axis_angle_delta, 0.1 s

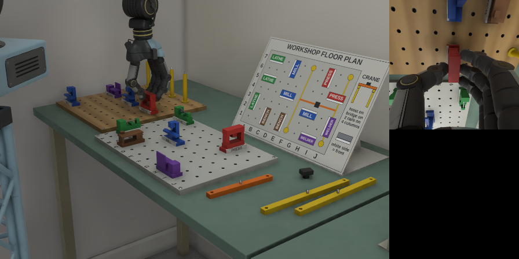R 689 -147 69, 5 -3 -100, 79 -61 6, 17, tips 0 -21 176, 30 19 178, 0 19 178, -30 20 178. Camera -813 -743 539, 90 26 -35, 28 -96 0

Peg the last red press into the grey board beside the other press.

position: -0.1 -0.1 2.2; gripper: 0.3; thumb: 0.0 0.9 -0.3; index: 0.0 -0.4 -0.1; middle: 0.0 -0.7 -0.2; ring: 0.0 -0.5 -0.2
